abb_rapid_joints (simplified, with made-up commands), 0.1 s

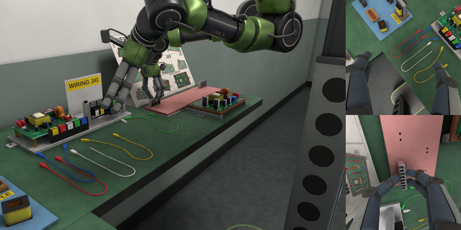R joints -33 21 59 -19 -56 -140, 530 57 50, -18 0 -98, -98 -1 18, 12, tips 0 -15 146, 12 14 147, -12 14 147. L joints 70 -21 128 45 -95 64, 282 489 214, 30 40 -87, 73 -68 -6, 126, tips 0 75 145, 12 -74 147, -12 -74 147. Torso joints 837. Base. Camera -206 908 418, 56 -74 -37, -80 -60 1
T_ROB_R: MoveAbsJ [-33.3,21.3,59.1,-18.6,-56.3,-139.8], v10, fine, tool0;
T_ROB_R: g_MoveTo 12.2;
T_ROB_R: Set_thumb [0.0,-15.0,145.6];
T_ROB_R: Set_index [11.5,14.3,147.0];
T_ROB_R: Set_middle [-11.5,14.2,147.2];
T_ROB_L: MoveAbsJ [70.1,-20.9,127.5,44.9,-95.0,64.3], v10, fine, tool0;
T_ROB_L: g_MoveTo 126.1;
T_ROB_L: Set_thumb [0.0,75.2,145.4];
T_ROB_L: Set_index [11.5,-74.1,146.5];
T_ROB_L: Set_middle [-11.5,-74.1,146.5];
Set_torso [837.0];
Set_base [0.0,0.0,0.0];

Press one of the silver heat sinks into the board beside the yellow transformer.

T_ROB_R: MoveAbsJ [-33.3,21.3,59.0,-18.6,-56.3,-139.8], v10, fine, tool0;
T_ROB_R: g_MoveTo 0.0;
T_ROB_R: Set_thumb [0.0,-10.6,143.8];
T_ROB_R: Set_index [11.5,10.6,145.3];
T_ROB_R: Set_middle [-11.5,9.7,145.3];
Set_base [-0.1,0.0,0.0];
